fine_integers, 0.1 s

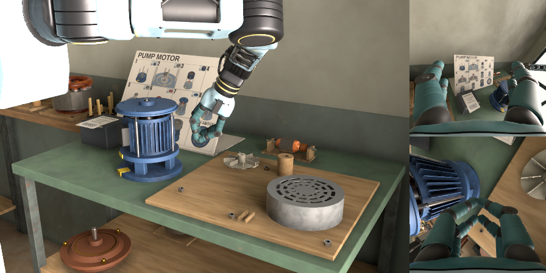R 468 -189 116, -8 49 -87, 43 -77 -47, 0, tips 19 -5 131, 19 7 131, -19 7 132, -19 -5 132. L 412 366 404, 80 -60 -7, -55 -77 31, 112, tips 19 66 131, 19 -66 131, -19 -66 131, -19 66 131. Base. Camera -441 -784 472, 80 51 -32, 54 -84 -1
46777,-18905,11584,-25514,-6097,-500,0,1863,-548,13130,1857,691,13116,-1857,701,13169,-1857,-536,13167,41176,36577,40389,19020,-3118,15885,11170,1857,6612,13103,1857,-6615,13100,-1857,-6615,13100,-1857,6615,13100,0,0,0

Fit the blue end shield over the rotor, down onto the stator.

46544,-17649,9006,-24205,-5066,682,0,1863,-164,13005,1857,175,12905,-1857,201,12869,-1857,78,12922,41188,36588,40377,19019,-3130,15889,11170,1857,6612,13103,1857,-6616,13100,-1857,-6616,13100,-1857,6616,13100,-8,-3,-1
